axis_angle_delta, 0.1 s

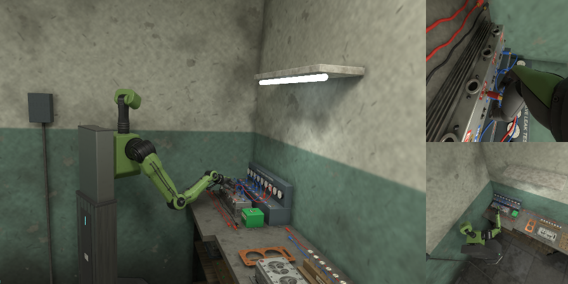R 669 -334 907, 48 -69 -55, 82 57 0, 14, tips 17 27 107, 17 68 108, 7 43 74, -10 40 66. Base. Camera -708 -1416 1513, 71 68 -16, 70 -72 5

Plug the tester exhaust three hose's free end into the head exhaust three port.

position: 0.0 0.0 0.0; rotation: 0.34 0.15 0.93 0.1; gripper: 1.3; thumb: 0.0 0.2 0.0; index: 0.0 -0.2 0.0; middle: 0.0 0.0 0.0; ring: 0.0 0.0 0.0
base: 0.0 0.0 0.0
